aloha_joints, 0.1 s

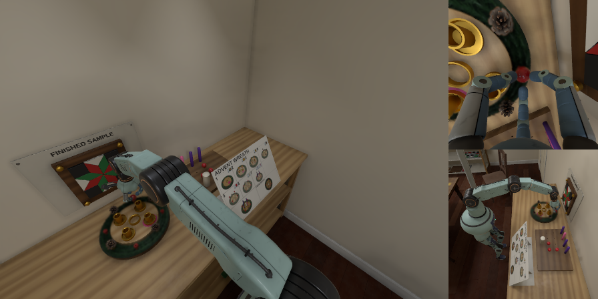R joints -6 66 46 2 49 53, 741 84 90, 24 5 -97, 65 -75 12, 25, tips 0 -20 146, 18 11 146, -18 11 146. Torso joints 315. Base. Camera 30 148 782, 56 -57 -60, -71 -70 0
[-0.102, 1.149, 0.799, 0.029, 0.861, 0.920, 0.18, 0.000, -0.020, 0.146, 0.018, 0.011, 0.146, -0.018, 0.011, 0.146, 0.315, 0.000, 0.000, 0.000]

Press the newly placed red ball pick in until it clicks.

[-0.101, 1.149, 0.799, 0.029, 0.860, 0.920, 0.14, 0.000, -0.016, 0.147, 0.015, 0.009, 0.147, -0.015, 0.009, 0.147, 0.315, 0.000, 0.000, 0.000]
